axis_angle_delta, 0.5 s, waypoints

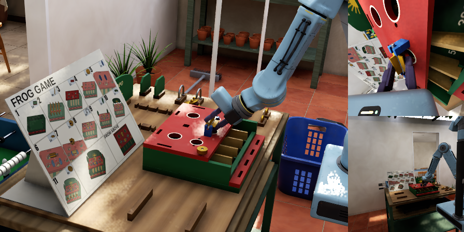R 476 187 113, 70 0 -71, -71 -2 -70, 22. Camera 147 1438 730, 31 -85 -42, -93 -36 5

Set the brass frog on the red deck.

position: -0.2 -0.1 -0.2; gripper: 3.7
